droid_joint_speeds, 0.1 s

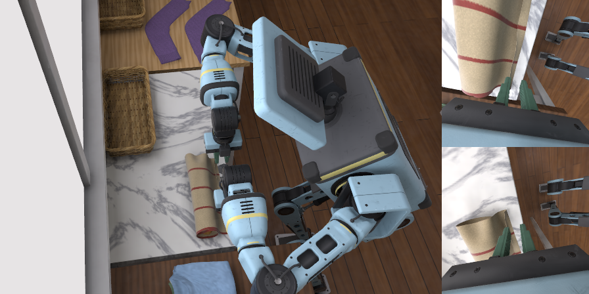R joints 138 27 -100 121 -81 81 1, 402 -74 50, 0 0 -100, -100 -2 0, 21. L joints 127 38 -89 127 94 -91 0, 400 128 49, 0 0 -100, -100 -2 0, 20. Torso joints 299. Base. Camera 590 803 1389, -12 -56 -82, -99 14 4

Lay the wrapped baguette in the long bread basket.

[0.09, 0.00, 0.09, 0.14, 0.11, 0.05, 0.15, 0.77, 0.04, 0.01, 0.05, 0.12, 0.07, -0.03, 0.13, 0.78, 0.000, 0.000, 0.000, 0.00]
